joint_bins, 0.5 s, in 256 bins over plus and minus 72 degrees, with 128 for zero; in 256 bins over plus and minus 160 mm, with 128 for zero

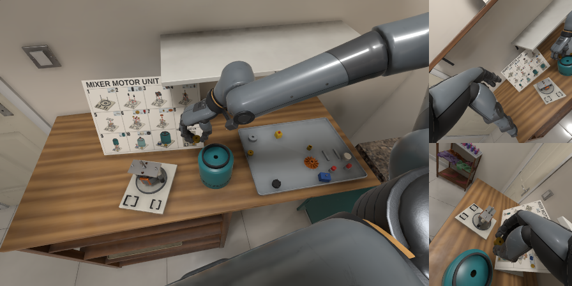R joints 95 79 -110 133 78 -25 13, 475 -95 1132, 0 0 -100, 45 89 0, 16, tips 17 31 123, 25 64 125, 6 63 124, -14 43 56. L joints 15 88 44 125 110 -103 25, 390 328 1486, 0 1 -100, -94 34 0, 96, tips 17 13 122, 29 -106 123, 6 -107 125, -18 -107 121. Torso joints 845. Base. Head -20 54. Camera 120 -24 1591, 56 -20 -80, -34 -94 0

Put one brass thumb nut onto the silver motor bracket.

125 104 149 107 180 114 68 4 128 128 128 128 128 128 128 128 128 128 128 128 128 128 128 128 128 128 128 255 128 128 128 128 128 128 128 128 128 128 128 128 128 128 128 128 128 128
